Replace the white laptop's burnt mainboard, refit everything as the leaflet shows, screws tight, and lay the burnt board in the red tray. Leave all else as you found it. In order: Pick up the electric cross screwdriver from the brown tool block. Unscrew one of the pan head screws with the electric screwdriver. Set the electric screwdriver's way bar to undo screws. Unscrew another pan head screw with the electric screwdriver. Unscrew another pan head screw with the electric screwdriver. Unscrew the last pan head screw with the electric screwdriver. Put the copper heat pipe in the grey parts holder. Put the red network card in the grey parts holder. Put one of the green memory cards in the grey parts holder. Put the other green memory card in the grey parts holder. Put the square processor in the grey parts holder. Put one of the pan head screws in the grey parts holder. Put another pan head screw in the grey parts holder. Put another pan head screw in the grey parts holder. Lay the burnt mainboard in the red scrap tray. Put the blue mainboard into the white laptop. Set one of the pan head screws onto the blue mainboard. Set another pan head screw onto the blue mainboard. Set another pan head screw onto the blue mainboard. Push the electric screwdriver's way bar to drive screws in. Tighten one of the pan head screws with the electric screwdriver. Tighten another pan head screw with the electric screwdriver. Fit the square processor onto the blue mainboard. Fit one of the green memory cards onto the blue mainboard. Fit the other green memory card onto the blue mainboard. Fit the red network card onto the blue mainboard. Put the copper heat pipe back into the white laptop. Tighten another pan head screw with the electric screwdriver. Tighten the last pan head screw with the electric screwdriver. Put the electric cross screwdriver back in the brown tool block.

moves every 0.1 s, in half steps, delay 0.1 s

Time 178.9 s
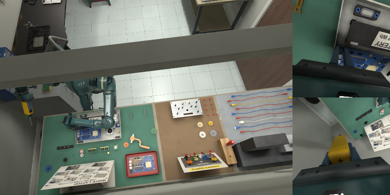C567 R275799356485582445596500474042e224788417 L340878342500600500599500512014e416823338

L481460458500508500500
L468470430500514500500
L460488410500518500500
L456498399500520500500
L455500396497520501500
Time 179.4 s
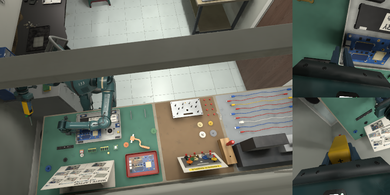C567 R275798356485582445596500473042e224788417 L334871329500600501600500504014e409818336

L456502399497518501500
L458506406499518502500
L470512431499514502500
L482518459497508501500
L494516481
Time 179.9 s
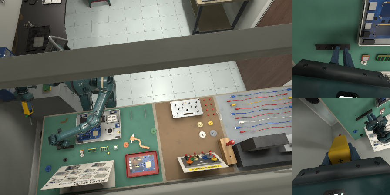C567 R275799356485582445596500473042e224788417 L323872305500600501599501488014e391814339

hold
hold
L500500500
hold
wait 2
L499506502
